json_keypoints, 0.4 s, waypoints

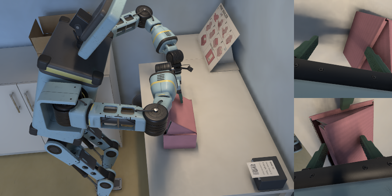R 461 41 157, 20 2 -98, 98 5 20, 76. L 483 170 92, 5 -37 -93, 7 -92 38, 110. Base. Camera 429 -1000 1172, -7 72 -69, 100 4 -5
{"right": {"points": [436.1, 39.2, 274.7, 413.5, 38.9, 147.4, 507.7, 43.3, 167.1]}, "left": {"points": [477.7, 215.1, 203.4, 487.8, 110.1, 116.7, 478.5, 230.2, 67.8]}, "base": [0.0, 0.0, 0.000]}

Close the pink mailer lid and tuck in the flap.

{"right": {"points": [433.8, 37.9, 265.1, 416.9, 38.9, 137.0, 509.8, 43.1, 160.7]}, "left": {"points": [477.6, 213.2, 198.6, 486.9, 110.9, 108.9, 477.5, 231.9, 63.5]}, "base": [0.1, 0.0, 0.000]}
